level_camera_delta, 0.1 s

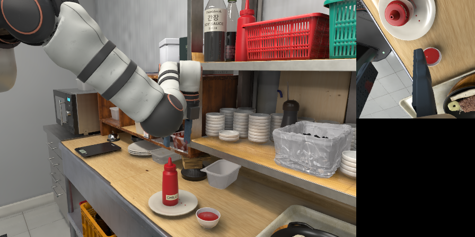R 22 221 755, -6 99 11, 87 0 50, 60. Camera 464, 0 20 98, 100 0 0

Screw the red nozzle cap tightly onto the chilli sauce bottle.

done
